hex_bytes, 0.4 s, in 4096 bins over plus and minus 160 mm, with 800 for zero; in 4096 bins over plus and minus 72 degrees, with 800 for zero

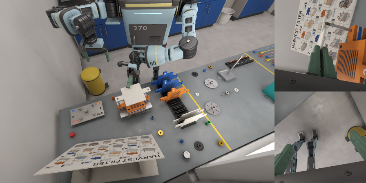R -249 487 580, 0 100 0, -100 0 5, 110. L -68 552 421, -19 12 -97, -4 99 13, 3. Base. Camera 726, -3 82 57, 100 4 0

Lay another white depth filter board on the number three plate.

8008008008008008000007E998F82C800800800FF3800800800
